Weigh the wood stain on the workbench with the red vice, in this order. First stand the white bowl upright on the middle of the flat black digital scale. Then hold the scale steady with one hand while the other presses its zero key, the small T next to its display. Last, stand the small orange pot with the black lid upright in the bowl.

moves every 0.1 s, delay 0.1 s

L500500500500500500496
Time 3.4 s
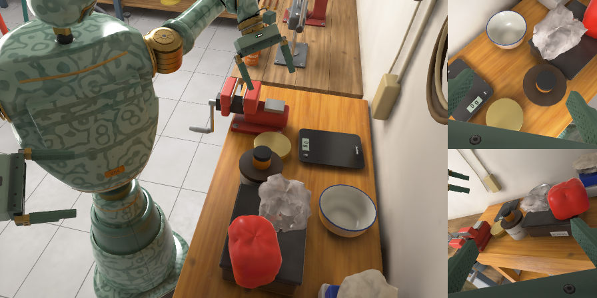C546 R438628350592525530523528407110e364681347 L540632438539577449410519461110e506613534

L503501499500499500500
L508504496499498501491
L517509491498496502500
L526514486497493503488
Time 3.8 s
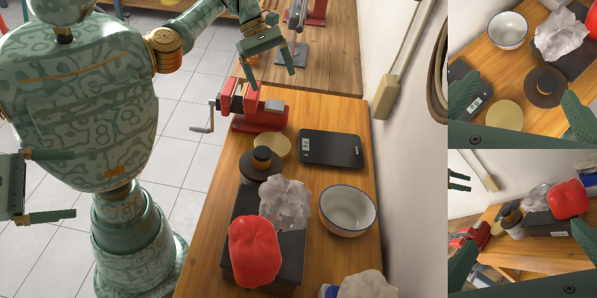C546 R438628350592525530523528407110e364681347 L542633437539577449411518459097e507613533

L534520482496490504500
L539524480495489504488
L540528480495488504500
L540529480495488504489
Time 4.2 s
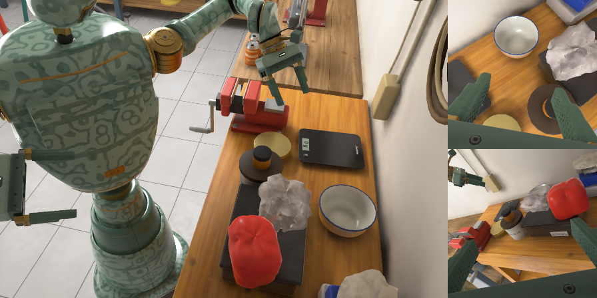C546 R438628350592525530523528407110e364681347 L559643429542576450417509444073e518615525

L539531480495488504500
L539532481494488504488
L537533482494488504500
L536534482495488504493
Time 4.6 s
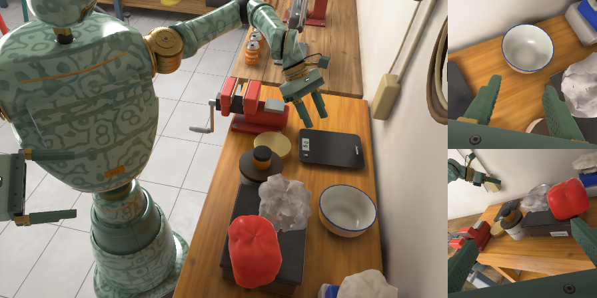C546 R438628350592525530523528407110e364681347 L573655422544576452426501433050e525618518

L536536482495488504500
L536537482495488504500
L535538482495488504500
L534538482495488504500
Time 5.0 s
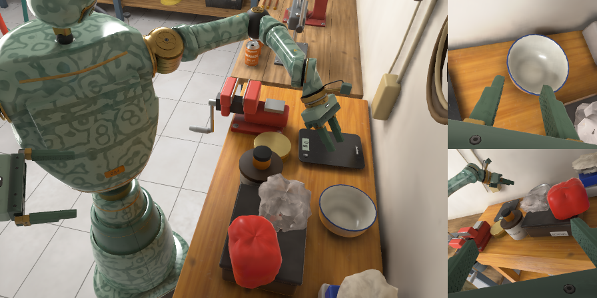C546 R438628350592525530523528407110e364681347 L589673414548576455440490421043e534627505

L531536482495489503500
L528533483496490503500
L521526486497492503500
L514517490497494502500
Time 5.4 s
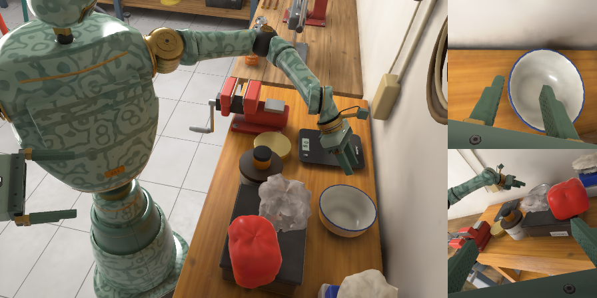C546 R438628350592525530523528407110e364681347 L600686408549576457451484414043e538634496

R499499501 L508508495
hold
hold
L500500500
L500500500
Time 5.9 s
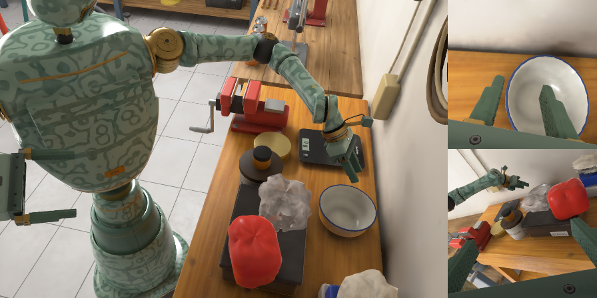C546 R438628350592525530523528407110e364681347 L602689406550575458454482413043e539637491

L500503500
L501507500500500500496
L503515499
L504523498e501506493
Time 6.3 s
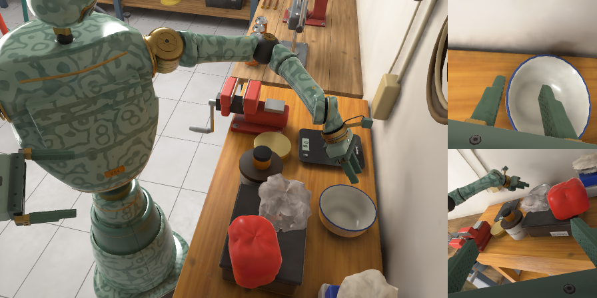C546 R438628350592525530523528407110e364681347 L603691406550575458454482413039e539638491

L504528497e502506490
L505528497e501509490
L505527497
L504522498
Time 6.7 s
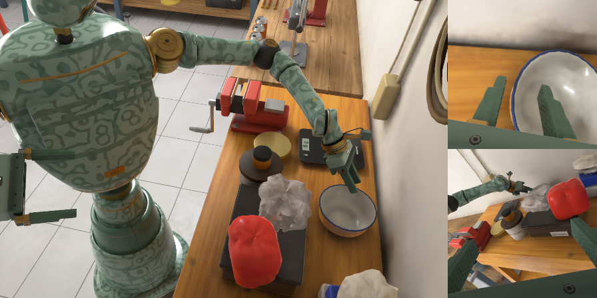C546 R438628350592525530523528407110e364681347 L605703405550575458454482413039e540642486

L503515498
L501509498
L501504499
L500501500500499500500
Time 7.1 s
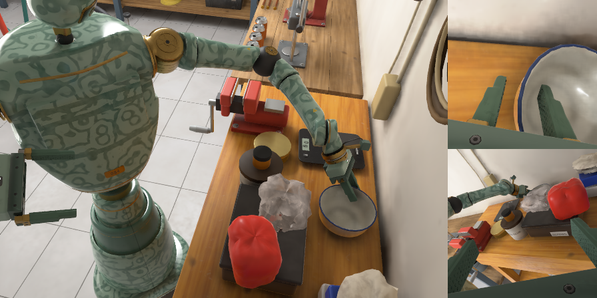C546 R438628350592525530523528407110e364681347 L606709404550575458454482413039e540644484

hold
L499499500500500500461
hold
hold
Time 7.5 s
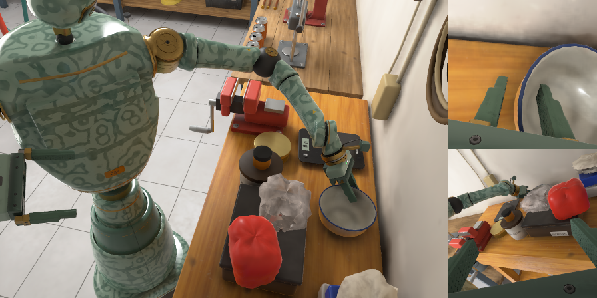C546 R438628350592525530523528407110e364681347 L606709404550575458454482413009e540644484

hold
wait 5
L500498501
hold
hold
